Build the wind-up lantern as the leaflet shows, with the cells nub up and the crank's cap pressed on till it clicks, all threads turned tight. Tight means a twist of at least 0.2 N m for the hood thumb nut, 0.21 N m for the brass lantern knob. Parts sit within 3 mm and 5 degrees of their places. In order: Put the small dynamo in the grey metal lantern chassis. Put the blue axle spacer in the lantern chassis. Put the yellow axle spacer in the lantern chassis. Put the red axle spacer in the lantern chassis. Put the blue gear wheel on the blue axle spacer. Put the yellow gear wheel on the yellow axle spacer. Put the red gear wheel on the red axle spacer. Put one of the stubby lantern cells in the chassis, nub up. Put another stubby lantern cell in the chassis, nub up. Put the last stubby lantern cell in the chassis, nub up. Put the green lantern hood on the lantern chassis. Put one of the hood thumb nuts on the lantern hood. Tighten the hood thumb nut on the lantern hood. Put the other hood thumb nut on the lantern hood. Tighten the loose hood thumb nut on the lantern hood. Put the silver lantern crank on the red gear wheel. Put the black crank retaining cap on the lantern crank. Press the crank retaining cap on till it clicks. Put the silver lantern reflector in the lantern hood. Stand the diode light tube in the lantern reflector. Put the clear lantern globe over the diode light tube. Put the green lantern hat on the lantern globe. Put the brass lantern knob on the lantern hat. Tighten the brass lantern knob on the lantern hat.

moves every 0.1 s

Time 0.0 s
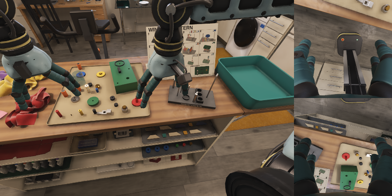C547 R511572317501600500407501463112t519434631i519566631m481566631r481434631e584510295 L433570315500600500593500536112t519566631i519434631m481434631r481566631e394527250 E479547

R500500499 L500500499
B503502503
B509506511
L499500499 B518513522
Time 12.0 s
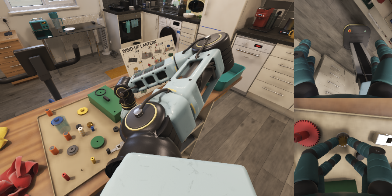C541 R485633345511599490427501432013t519485632i519515632m481512631r481489631e544541337 L423572179500600500512500599112t519566631i519434631m481434631r481566631e453538111 E417541

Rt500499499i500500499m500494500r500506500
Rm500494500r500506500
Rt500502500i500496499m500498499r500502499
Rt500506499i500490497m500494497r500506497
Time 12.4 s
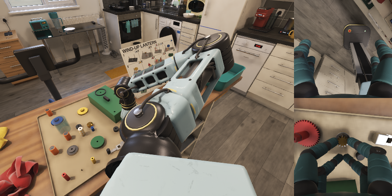C541 R485633344511599490427501432014t519484631i519515631m481507632r481493632e544541337 L423572179500600500512500599112t519566631i519434631m481434631r481566631e453538111 E417541

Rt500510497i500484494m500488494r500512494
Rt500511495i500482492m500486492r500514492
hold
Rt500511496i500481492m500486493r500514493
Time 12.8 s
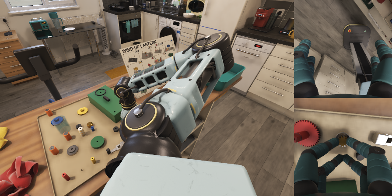C541 R485633344511599490427501432011t519486630i519513631m481506630r481495630e544541337 L423572179500600500512500599112t519566631i519434631m481434631r481566631e453538111 E417541

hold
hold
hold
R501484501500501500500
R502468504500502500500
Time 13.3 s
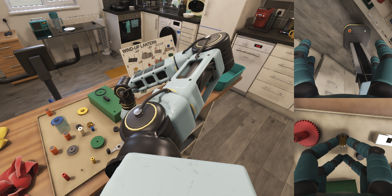C541 R485633344511599490427501432011t519486631i519513631m481506630r481495630e545541337 L423572179500600500512500599112t519566631i519434631m481434631r481566631e453538111 E417541

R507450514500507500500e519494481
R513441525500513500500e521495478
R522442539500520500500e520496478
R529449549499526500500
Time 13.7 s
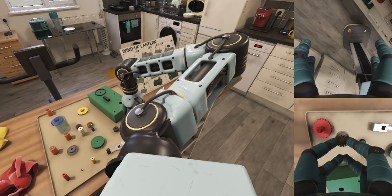C541 R488616351509599489419501441011t519486631i519513631m481506630r481495630e551539330 L423572179500600500512500599112t519566631i519434631m481434631r481566631e453538112 E417541

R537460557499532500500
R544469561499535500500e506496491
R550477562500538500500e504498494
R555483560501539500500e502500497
